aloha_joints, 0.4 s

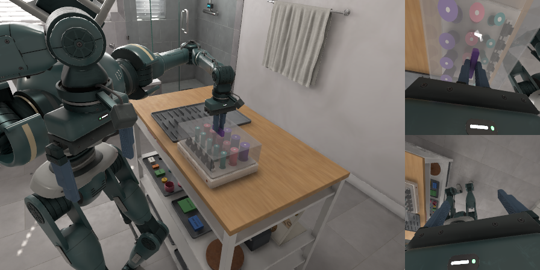R joints 147 52 -114 112 -51 99 -124, 350 -226 379, 0 0 -100, 0 -100 0, 110. L joints 89 88 -88 131 90 -91 10, 316 352 158, 0 0 -100, -54 -84 -1, 13. Torso joints 408. Base. Camera 635 -449 662, -37 76 -53, 89 46 5
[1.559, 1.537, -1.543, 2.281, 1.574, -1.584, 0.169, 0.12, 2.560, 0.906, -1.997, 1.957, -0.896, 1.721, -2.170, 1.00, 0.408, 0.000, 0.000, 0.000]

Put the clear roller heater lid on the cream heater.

[1.553, 1.547, -1.544, 2.281, 1.569, -1.577, 0.158, 0.00, 2.560, 0.908, -1.998, 1.959, -0.897, 1.721, -2.170, 1.00, 0.409, 0.000, 0.000, 0.000]
